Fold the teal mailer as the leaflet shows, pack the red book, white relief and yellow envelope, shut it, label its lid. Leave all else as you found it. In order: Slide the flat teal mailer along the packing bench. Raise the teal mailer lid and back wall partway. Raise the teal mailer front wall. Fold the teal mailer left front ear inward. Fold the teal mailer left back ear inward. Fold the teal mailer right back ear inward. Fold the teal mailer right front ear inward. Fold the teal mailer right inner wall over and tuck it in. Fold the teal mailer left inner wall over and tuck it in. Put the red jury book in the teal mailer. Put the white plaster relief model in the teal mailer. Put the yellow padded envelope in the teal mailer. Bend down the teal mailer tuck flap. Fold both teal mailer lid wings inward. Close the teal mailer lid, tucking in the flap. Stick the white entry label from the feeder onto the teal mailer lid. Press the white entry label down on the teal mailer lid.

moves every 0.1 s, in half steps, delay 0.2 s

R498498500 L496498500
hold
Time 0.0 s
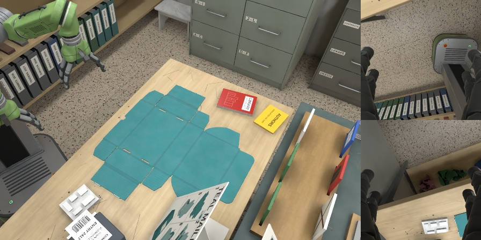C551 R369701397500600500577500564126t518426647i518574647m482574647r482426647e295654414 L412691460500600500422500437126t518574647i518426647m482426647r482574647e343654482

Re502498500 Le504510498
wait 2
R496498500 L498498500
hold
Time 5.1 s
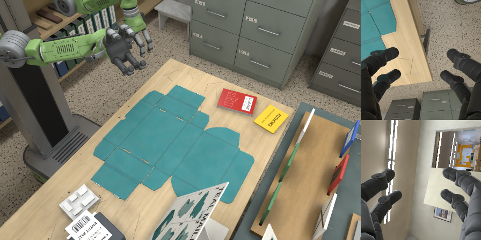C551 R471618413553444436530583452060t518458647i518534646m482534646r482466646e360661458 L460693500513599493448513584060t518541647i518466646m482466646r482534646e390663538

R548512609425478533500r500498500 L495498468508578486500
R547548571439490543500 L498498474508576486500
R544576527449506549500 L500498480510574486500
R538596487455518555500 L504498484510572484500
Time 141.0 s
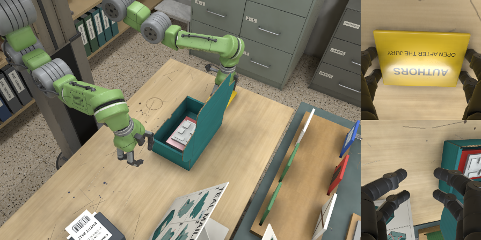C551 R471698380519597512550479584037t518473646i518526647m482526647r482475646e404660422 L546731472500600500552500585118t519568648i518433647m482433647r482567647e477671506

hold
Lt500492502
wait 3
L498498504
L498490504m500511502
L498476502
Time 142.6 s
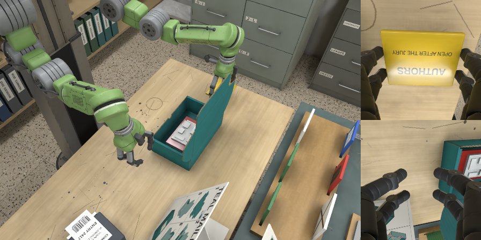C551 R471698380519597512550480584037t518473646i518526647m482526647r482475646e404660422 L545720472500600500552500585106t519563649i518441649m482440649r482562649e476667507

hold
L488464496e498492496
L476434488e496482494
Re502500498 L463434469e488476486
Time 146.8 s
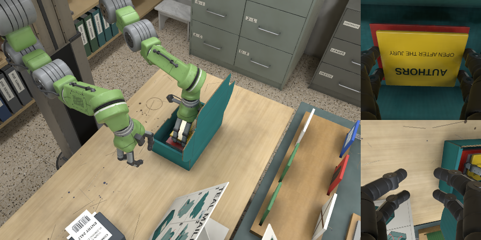C551 R471698380519597512550479584037t518473646i518526647m482526647r482475646e404661422 L510722421500600500553500585122t519570648i518432649m482433649r482568649e464664484

Lt500501499i500496498r500504498
Lm500497499r500502499
Lt500501499
Li500499500r500501500
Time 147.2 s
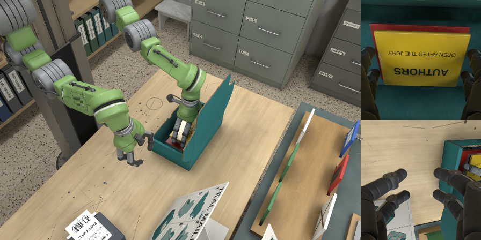C551 R470698380519597512550479584037t518473646i518526647m482526647r482475646e404661422 L510722421500600500553500585126t519573647i518427647m482427647r482573647e464664484

hold
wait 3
R492462506510518496500 L498472502
R488428508522538492500e490468492 L498446502
R490424506532552489500e490472484 L498432502e504478498
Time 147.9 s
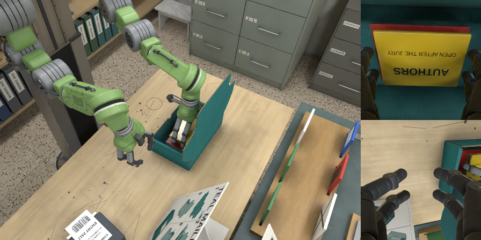C551 R470696380521597514554477581037t518473646i518526647m482526647r482475646e404659422 L510721421500600500553500585126t519574646i518426647m482426647r482574647e464663484

R500446504540556491500e496490488 L500436508498496502500t500497500i500503500m500502500r500497500e506476500
R516460502546556493500 L519438536484474506500t500491500i500509500m500508500r500491500
R532464499548554495500e511490466 L537440567470448515500t500488500i500511500m500511500r500489500e507496534
R538470503550552499500 L541446587464436521500t500489500i500511500m500510500r500489500
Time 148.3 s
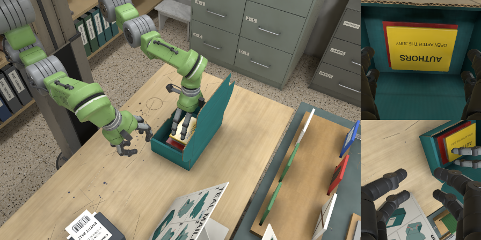C551 R471682381535589528577455546037t518473646i518526647m482526647r482475646e402654419 L511707423499600495547505588124t519570647i518430647m482430647r482570647e465659486

R540470503550552499500 L542446589462434523500t500492500i500511499m500510499r500489499
R538468501550554499500e504496480 L537450581462434529500t500495500i500511500m500510500r500489500
R536470501550552499500e504512482 L533454571465436535500t500496500i500511500m500510500r500489500
R542466499552550499500e508510484 L529458564467440539500t500495500i500512500m500511500r500488500e507494536
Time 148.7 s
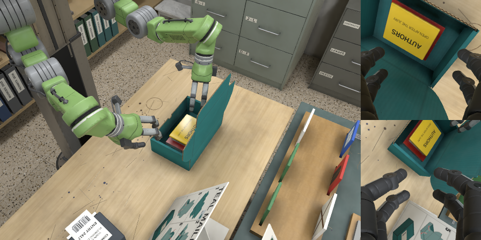C551 R480676381549576542585447496037t518474646i518526647m482526647r482475646e404652413 L520696439492594467499533594097t519557647i518445647m482444647r482555647e465661504

R550466499554546501500 L529462558467442543500t500493500i500511500m500511500r500489500
R558460499558542505500 L531462551467444545500t500492500i500512500m500511500r500488500
R562456501560538507500 L531462543467446547500t500491500i500512500m500511500r500488500
R566452501562536507500 L530456525467448551500t500491500i500512500m500512500r500488500
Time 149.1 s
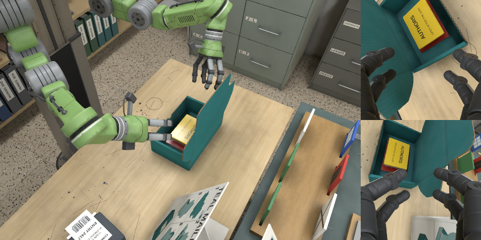C551 R491668381564559550577460449037t518474646i518526647m482526647r482475646e406652409 L526687451486579440450546573076t519550647i518458647m482457647r482542647e466660516

R562456501558534505500 L532448505469452555500t500491500i500512500m500512500r500488500
R538470501538522503500 L538438485469458557500t500491500i500505500m500511500r500495500
L542428475471462554500t500488500i500505500m500506500r500495500
L547418469475472546500t500488500m500504500
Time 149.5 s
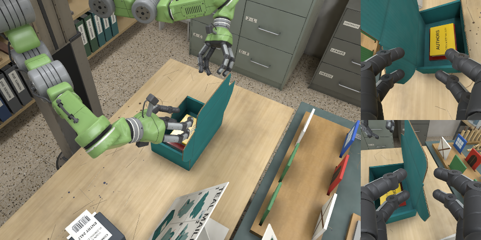C551 R503660381573542555564489424037t518474646i518526647m482526647r482475646e410649406 L533675452484557419414531539051t519538647i518471647m482470647r482529647e470656520

L547414467481480534500t500498500i500507499m500506499r500493499
L532442477490490518500t500495498i500511497m500511497r500489497
L510478492496496506500t500498499i500501499m500501499r500499499
Lt500496500i500496501m500496501r500504501
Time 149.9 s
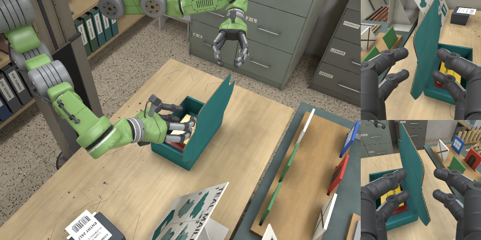C551 R503659381573541554563490423037t518474646i518526647m482526647r482475646e410649406 L543660445484541410403511522036t519530647i518478646m482478646r482522646e479649519

L496498502t500499501
hold
Lm500499500
L498500500
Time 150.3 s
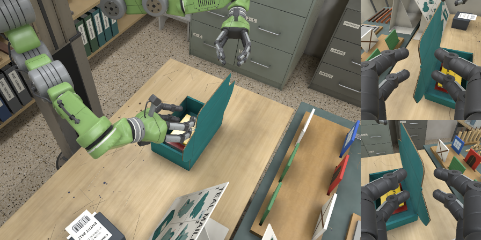C551 R503659381573541554563489423037t518474646i518526647m482526647r482475646e410649406 L543659445484540410403511522036t519526647i518475647m482474647r482525647e479649519

L496500498
hold
hold
hold
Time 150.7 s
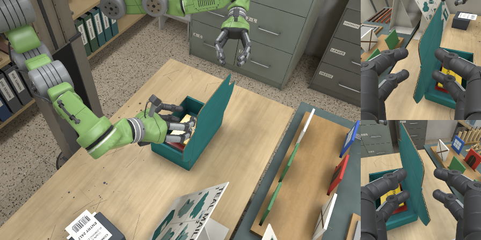C551 R503660381573541554563489423037t518474646i518526647m482526647r482475646e410649406 L543660445484540410403511522036t519526647i518474647m482474647r482526647e478649519

R516510520t500504500i500495500m500495500r500505500 L492510476t500495500i500505500m500505500r500495500
R537522535498500498500 L485522452
R543526537t500504500i500495500m500495500 L485526446500502498500t500495500i500505500m500505500r500495500
R537522531t500504500i500496500m500496500r500503500 L489522452t500498499i500504499m500504499r500496499
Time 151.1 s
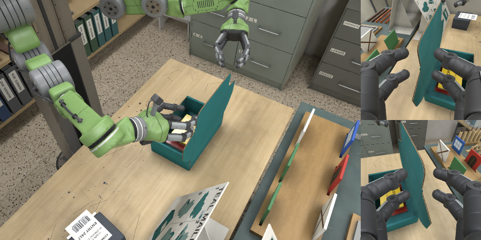C551 R507662384573541554563489423031t518476646i518523647m482523647r482478646e411650408 L541662440484541410403511522029t519523647i518477647m482477647r482522647e478651517

R532518527t500502500i500496499m500495499r500504499 L489520456t500493498i500510497m500510497r500490497
R530516525t500507498i500489497m500489497r500511497 L489516460500498500500t500496500i500504500m500504500r500496500
R518508518t500504500i500496500m500496500r500504500 L492508476t500497501i500503501m500503501r500497501
Rt500503501i500497501m500497501r500502501 Lt500498501i500502501m500502501r500498501
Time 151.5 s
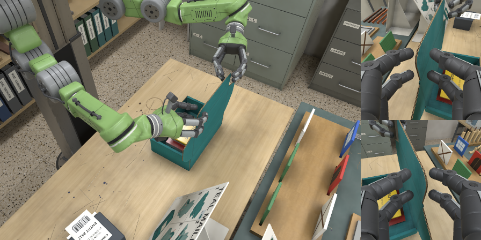C551 R515666390573541554563489423020t518481646i518517646m482516646r482483645e414653410 L539667430484541410403511523016t519517645i518485645m482485645r482515645e477653513

Rt500502501i500498501m500498501r500501501 Lt500496500i500504500m500504500r500496500
Rt500504501i500496501m500496501r500503501 L498498502t500495500i500505500m500505500r500495500
Rt500505500i500495500m500495500r500504500 Lt500495500i500504500m500504500r500496500
Rt500505500i500495500m500495500r500504500 Lt500496500i500504500m500504500r500496500
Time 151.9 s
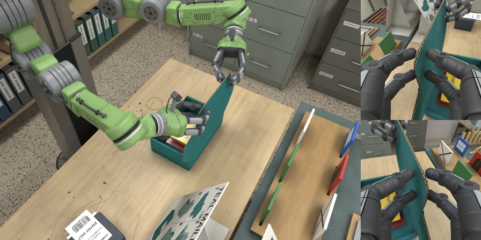C551 R516667391573541554563488423011t518485647i518513647m482512647r482487646e415653411 L539667429484541410403511522009t519513646i518488646m482488646r482512646e477653512

Rt500506500i500495500m500494500r500505500 Lt500495500i500505500m500504500r500495500
Rt500505500i500495500m500495500r500504500 Lt500495500m500504500
R498500502t500500499i500498500m500500499r500505500 Lt500499500i500501500m500501500r500499500
Rt500505497i500492496m500492496r500506497 Lt500494497i500510495m500510495r500491495
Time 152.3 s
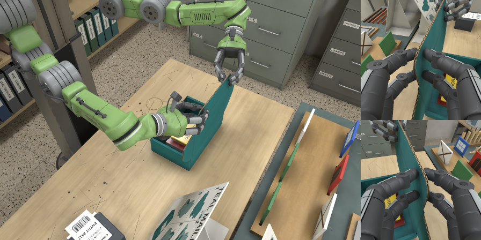C551 R516667391573541554563488423001t518491647i518508648m482508648r482491647e415653411 L539667429484541410403511522002t519508647i518491647m482491647r482508647e477653512

Rt500511495i500484492m500483492r500514493 Lt500488493i500519490m500519490r500483490
Rt500516492i500477487m500476487r500521488 Lt500485492i500523487m500523487r500478488
Rm500476487r500521488 Lm500522488r500480489
hold
Rr500520489 Lr500481490
hold
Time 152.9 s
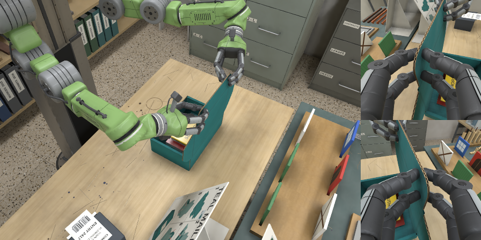C551 R516667391573541554563488423000t518492646i518506646m482507646r482493645e415653411 L539667429484541410403511522000t519507646i518493646m482492646r482506645e477653512

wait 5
R496498502496500498500 L496498504498502496500
R484500508478490484500 L484498512496512474500
R470500517459478469500 L470500521491522448500
R460504523447470461500 L462504525489528436500
R460510523445470461500 L462508525489530432500
R464516521445470461500t500513494m500480488r500524487 L464514523489530432500i500521489m500519490r500477488
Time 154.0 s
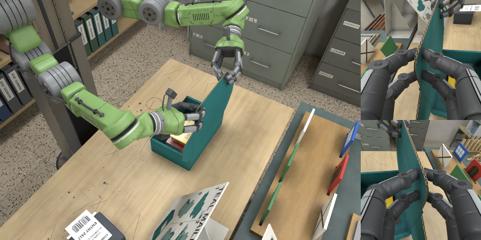C551 R512667393574540554567465435000t518493645i518506646m482505646r482491646e411657414 L536667431484540410412535531000t519506645i518492646m482494646r482508646e473657515

R466520519443470461500 L468520521489530432500t499488494m500517490r500475486
R470524517443470461500 L472524518491530432500
R474528514443470461500 L474528516491530432500
R476530512443470461500 L478528514491530432500
